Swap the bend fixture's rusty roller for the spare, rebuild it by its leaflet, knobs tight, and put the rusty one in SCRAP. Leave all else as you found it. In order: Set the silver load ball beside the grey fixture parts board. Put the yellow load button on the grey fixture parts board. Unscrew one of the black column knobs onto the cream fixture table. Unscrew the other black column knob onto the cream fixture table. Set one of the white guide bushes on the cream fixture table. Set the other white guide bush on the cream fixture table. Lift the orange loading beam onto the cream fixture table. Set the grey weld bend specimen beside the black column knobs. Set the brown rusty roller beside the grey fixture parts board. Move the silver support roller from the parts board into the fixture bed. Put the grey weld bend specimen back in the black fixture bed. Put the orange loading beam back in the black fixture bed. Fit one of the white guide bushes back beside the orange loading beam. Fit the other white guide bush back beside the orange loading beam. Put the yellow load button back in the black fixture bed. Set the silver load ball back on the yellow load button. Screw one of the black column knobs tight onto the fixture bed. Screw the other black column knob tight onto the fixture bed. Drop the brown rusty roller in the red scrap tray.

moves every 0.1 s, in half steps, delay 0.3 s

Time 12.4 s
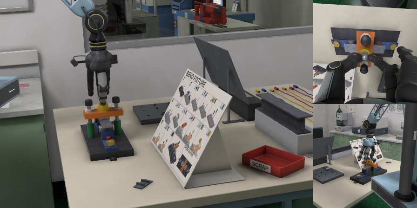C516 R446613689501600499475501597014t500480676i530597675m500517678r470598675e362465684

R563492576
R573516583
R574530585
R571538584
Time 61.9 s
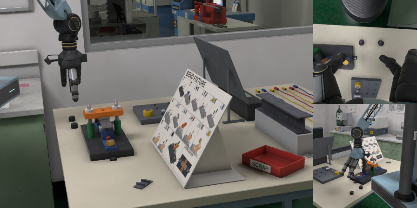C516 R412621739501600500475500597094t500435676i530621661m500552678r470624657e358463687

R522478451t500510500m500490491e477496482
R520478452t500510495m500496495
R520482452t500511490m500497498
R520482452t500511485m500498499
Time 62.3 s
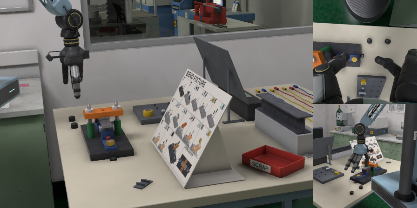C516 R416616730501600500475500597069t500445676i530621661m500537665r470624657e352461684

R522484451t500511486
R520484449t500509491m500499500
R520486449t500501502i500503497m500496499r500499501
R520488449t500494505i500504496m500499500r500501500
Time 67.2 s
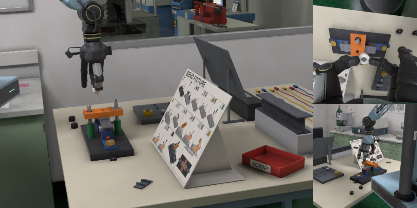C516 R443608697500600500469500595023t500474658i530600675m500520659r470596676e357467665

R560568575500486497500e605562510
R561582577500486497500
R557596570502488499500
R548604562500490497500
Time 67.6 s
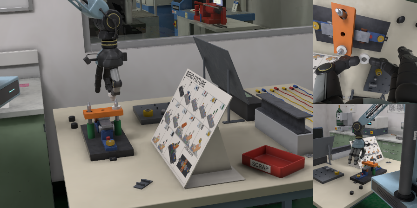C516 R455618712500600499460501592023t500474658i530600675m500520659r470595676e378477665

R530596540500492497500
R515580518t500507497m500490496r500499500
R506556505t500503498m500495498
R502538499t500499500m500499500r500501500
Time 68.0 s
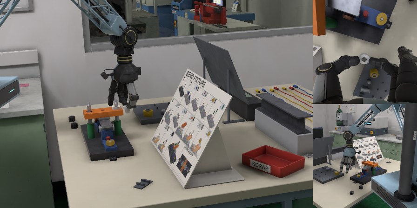C516 R467637727500600499452501588023t500474658i530600675m500520659r470596676e401493670

R499520498m500501500r500501500
R499506498t500499500
Rt500498500m500502500
Rt500497500m500503500
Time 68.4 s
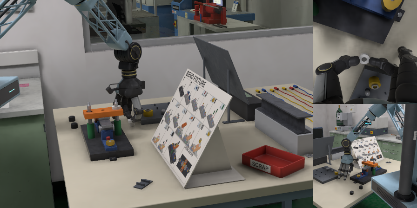C516 R469650730500600499451501587023t500474658i530600675m500520660r470595676e409501673

Rt500494500i500504497m500507500r500505497
Ri500513491m500507500r500516491
Ri500519487m500506500r500517490
Rr500516490
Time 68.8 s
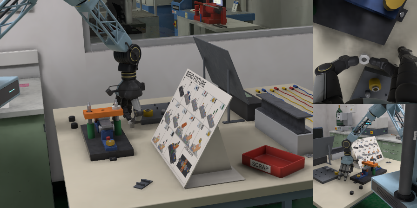C516 R469651730501600500451501587026t500472658i530600675m500522659r470596676e410501673

Ri500512491r500514490
R500486500i500507494r500511492
R500466500i500505496r500508493e485486489
R498432494i500503497
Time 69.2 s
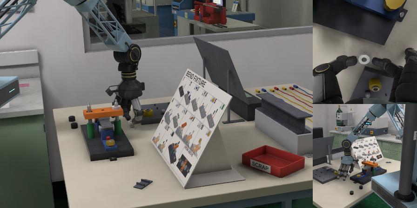C516 R469651730501600500451501587038t500468657i530616664m500529660r470612667e409501673

R497402485500502500500r500502498
R489386464500508500500i500501499
R482388439501514502500t500501500
R474404411501518502500
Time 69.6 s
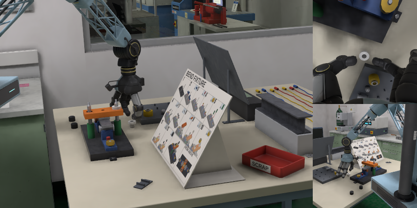C516 R469644729501600500451501587039t500467658i530624658m500530660r470623658e406497671

R469420393500520503500
R466446385500522503500e416460464
R467470387500524503500e429472465
R473500409500520500500e456486472
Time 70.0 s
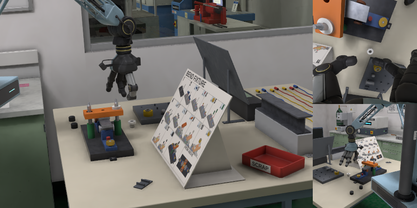C516 R466622718501600500458501591039t500468658i530625657m500530660r470625657e388484666

R484518445500512500500
R493522476
hold
hold
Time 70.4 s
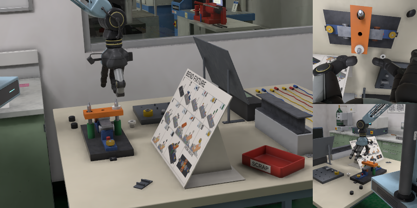C516 R459614696501600500473500596038t500468658i530625657m500530660r470625657e373477659

R500500500
hold
hold
R500510500
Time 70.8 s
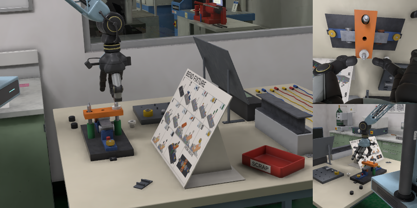C516 R458617693501600500475500597038t500468658i530625657m500530660r470625657e373477657

R500524500
R500532500
R500532500498500501500t500502500m500499500
R499528498t500505500m500496500
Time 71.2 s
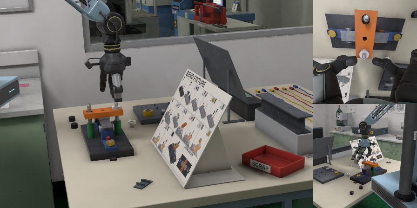C516 R458618692501600500475501597038t500468658i530625657m500530660r470625657e374478657

R500522500
R499510498t500504500m500496500
Rt500498500m500496500
R499502498m500496501
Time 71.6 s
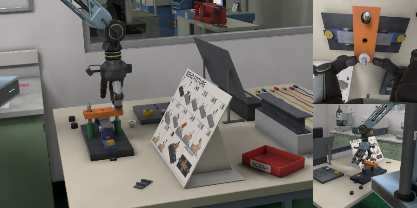C516 R458624692500600499475501597036t500469658i530625657m500529659r470625657e378480657

R500502500m500496501
Rt500502499i500498502m500498499r500499501
Rt500506498i500494505m500494497r500493506
Rt500508497i500493506m500490495
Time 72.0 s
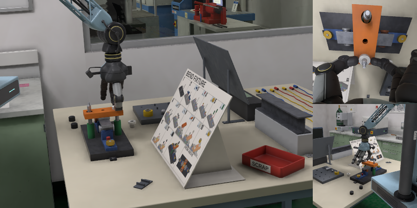C516 R458626692500600499475501597030t500471657i530625657m500524659r470625657e379481657

Ri500492506r500492506
Rt500507498i500492506m500489496r500492506
R500498500t500507498i500492506r500492506
R500494500i500492505m500489496r500492505
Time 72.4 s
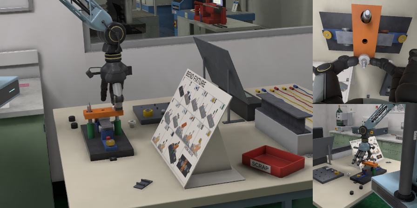C516 R458626692500600499475501597027t500472657i530620661m500522659r470620661e379481657

R500492500t500508498i500492505m500488496r500492505
R500488500i500492505r500492505
R500472500t500508497i500492505m500488495r500492505
R500454500t500508497i500492505r500492505
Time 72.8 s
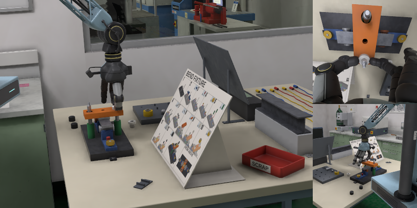C516 R458625692500600499475501597025t500473657i530611667m500522659r470611668e378481657

R500440500t500508497i500492504m500488495r500493503
R500434500
R500440507
R499456520i500497501m500488494r500498501
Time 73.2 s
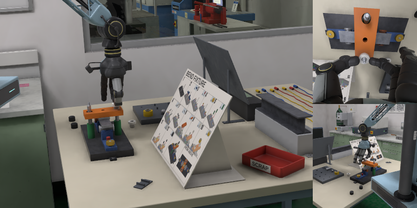C516 R458620692500600499475501597023t500474658i530602673m500521659r470601673e375478658

R499488547
R498518574
R497546597e551520523
R497560610e567526529
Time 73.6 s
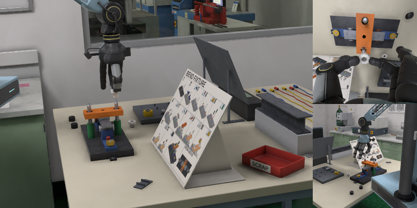C516 R458608694500600499475501597023t500474658i530596676m500521660r470596675e369474661

R496570613
R498574612
R495580608
R495582604
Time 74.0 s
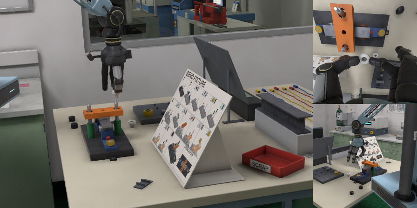C516 R458616713500600499475501597023t500474658i530594676m500520660r470595676e378477666

R495584597
R497584586
R498574560
R498562536t500506497m500491496
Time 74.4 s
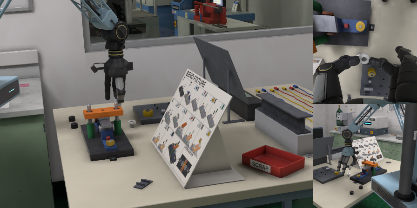C516 R457632735500600499475501597023t500474658i530594676m500521660r470595676e395485678

R499544513t500502499m500497499
R500530503t500499500m500501500
R500514500
Rt500499500m500501500
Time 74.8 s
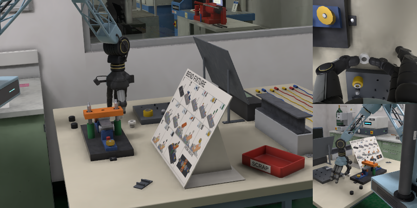C516 R456648749500600499475501597023t500474658i530594676m500521660r470595676e407494689

Rt500498500m500501500
Rt500496500m500503500
Rt500492501i500510495m500509501r500510495
Rt500493500i500517491m500510500r500519490
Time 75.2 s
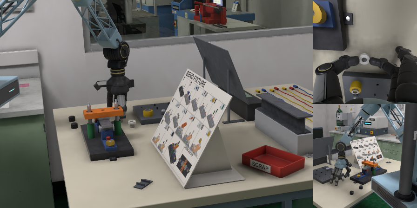C516 R456652750500600499475501597025t500473658i530594676m500522659r470595676e409496690

Rt500497500i500517491m500506500r500523486
R500496500i500516490
R500482500t500501500i500514489m500499500e492494489
R500466500i500511491r500505496
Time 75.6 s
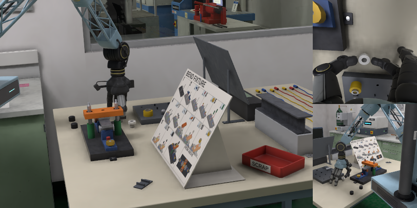C516 R456652750500600499475501597038t500468658i530602673m500529660r470604672e409496690

R500458497i500508494r500505496
R500460500r500505496
R500476500r500505495
hold
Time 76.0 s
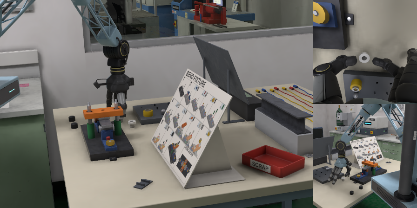C516 R456649750500600499475501597040t500467658i530620660m500530660r470618663e408495689

Rr500504496
hold
Rm500501501
Rt500493507m500507507
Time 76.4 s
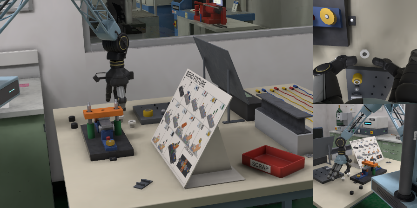C516 R456643750500600499475501597039t500467658i530624657m500530660r470621660e405492687

Rt500478517m500526517
Rt500459520m500546518r500505496
Rt500450512m500551510
Rt500460503
Rt500476497m500517498r500501499
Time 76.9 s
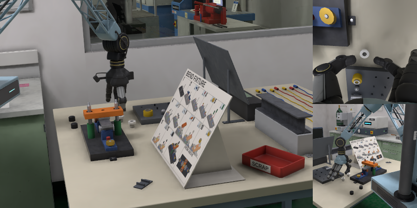C516 R456643750500600499475501597055t500461665i530624657m500539668r470621660e405492687

hold
Rt500496499
R500496500t500500499m500497500
R499482498t500505500m500494500
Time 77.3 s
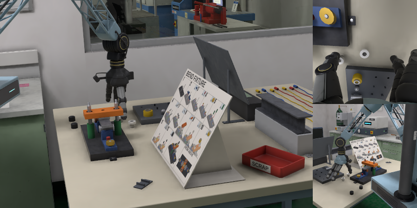C516 R456643750500600499475501597152t500411677i530624657m500589678r470625656e405492687

R500466497t500508500m500491500
R498454494t500510500m500490500
R498450487t500511500m500490500
R497448482t500509500m500489500
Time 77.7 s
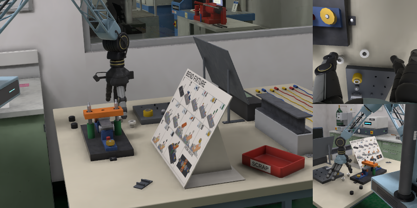C516 R456642750500600499475501597152t500410676i530624657m500587678r470625656e404491687

R496448476t500507500m500489500
R495450472t500506500m500489500
R494454467t500506499m500489500
R494458463t500507499m500489500
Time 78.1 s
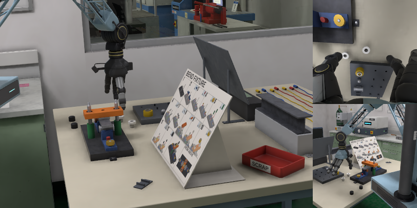C516 R456632747501600499475501597129t500422676i530624657m500574678r470625656e397485684

R494462460t500508499m500488500
R493466456t500508500m500488500
R494468453t500509500m500488500e465484471
R493472451t500509500m500495500
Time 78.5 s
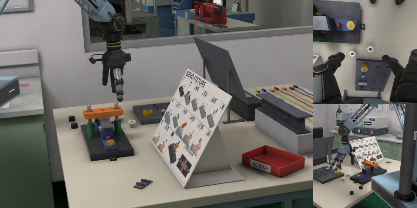C516 R455622741501600499475501597108t500429676i530624657m500561678r470625656e389480680

R492474450t500509500m500495500
R492478450t500510500
R492480450t500510500
R492482447t500503500m500499500
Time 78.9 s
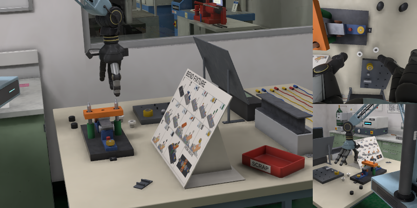C516 R453615731501600499475501597086t500438676i530624657m500548678r470625656e381476675

R491482445t500501500i500499501m500494499r500498502
R489486446t500501500i500500499m500499500r500499500
R491488445t500505500m500501500
R491490445i500499500m500496500r500499501
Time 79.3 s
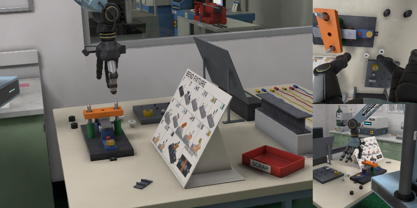C516 R452611720501600499475501597075t500448676i530624657m500546678r470625656e373472671

R491492445t500501500i500501499m500502500r500503497
R491494445t500501500m500501500r500504496
R491496445t500501500i500501500m500503500r500504496
R490498444500500500500r500505496
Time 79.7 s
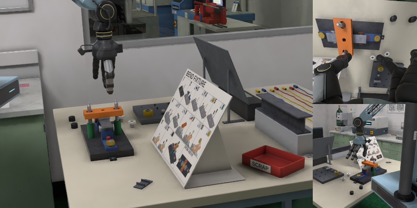C516 R450608709500600499475501597070t500450676i530623657m500544678r470621661e366470668

R491502445
R493506451r500504497
R494510463r500501499e493504480
R497506478
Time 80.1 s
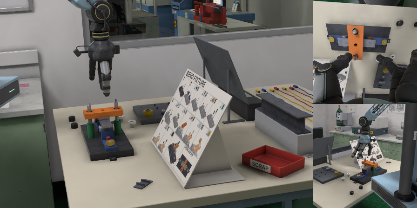C516 R448607697500600499475501597070t500451676i530625656m500545678r470622660e361469665

R499502491r500499501
Rr500501499
hold
R500502500r500501499
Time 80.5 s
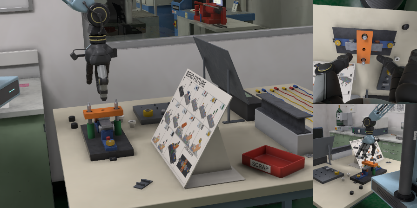C516 R446609689500600500475500597070t500451676i530624657m500545678r470624657e359469661

R500516500
R500532500
R500546500r500502498
R497554500
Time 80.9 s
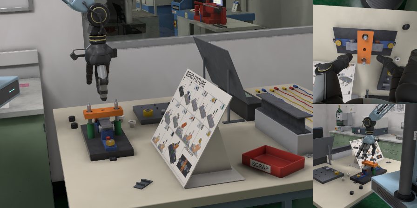C516 R446609689500600499475501597070t500451676i530624657m500545678r470624658e359469661

R498556501500502500500
R498552501t500502500m500498500r500502498
R500540500t500505500m500495500
R499526498r500502498
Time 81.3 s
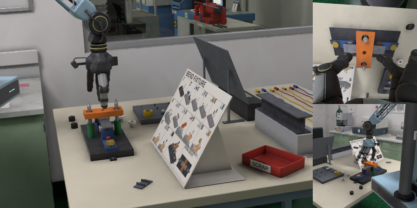C516 R446617689500600499475501597070t500451676i530624657m500545678r470623658e364472659

R499512498t500505500m500495500
Rt500505500m500495500
Rt500505500m500495500
Rt500505500m500495500
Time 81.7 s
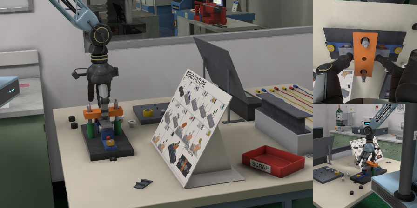C516 R446626689500600499476501597064t500455676i530624657m500542678r470622659e370476657

Rt500500499m500495500
Rt500507499i500499501m500489498r500502498
Rt500522494i500496503m500469490r500499501
Rt500535488i500493506m500452478r500495504
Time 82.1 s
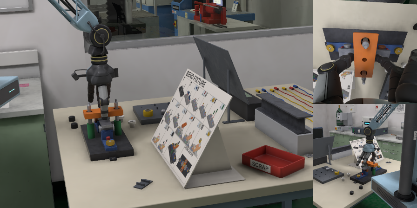C516 R446627689500600499476501597055t500458676i530624657m500537678r470622659e371476657

R500500500t500538486i500493506m500448474r500492506
Rt500539486i500492506m500447474r500491507
R500496500t500538486i500492506r500492506
R500480500i500492506r500492505
R500458500i500492505r500495503
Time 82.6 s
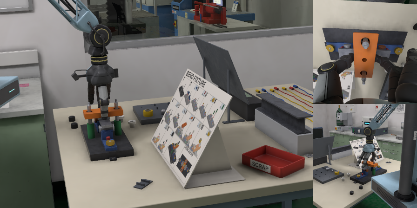C516 R446627689500600499476501597051t500461675i530618663m500535677r470616665e371476657

R498434501i500493505r500496503
R500412500i500496502r500494503
R504408502500502500500i500496502r500495503
R508414504500506500500i500501499r500501499
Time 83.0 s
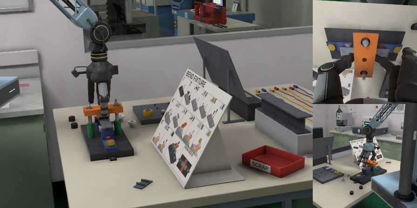C516 R446622689500600499476501597051t500461675i530608670m500535678r470607670e368475658

R528434515500524500500e488490518
R550452526500542500500e520502515
R567478533500554500500e550514519
R572500537500560500500
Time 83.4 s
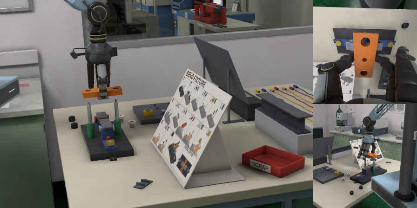C516 R447606690500600499479501598050t500461675i530601675m500535678r470600675e358468663

R574518539499564498500
R576530539499566498500
R578546541499566498500
R579560542500568497500
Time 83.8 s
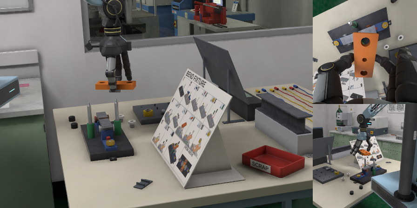C516 R461604697500600500519501598050t500461675i530603673m500535678r470603673e367471666

R578578541500566497500
R572592537499562498500
R560606529499550498500
R544612521499538496500e580568524
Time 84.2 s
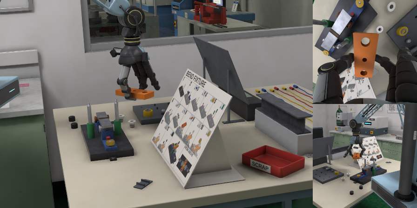C516 R477615706499600500564501577050t500461675i530603673m500535678r470603673e385479672

R525598512499524496500
R511582505t500534488m500450477
R501554502500502497500t500516496i500502499m500476493r500502499
R497532500t500499500i500501500m500499500r500501500
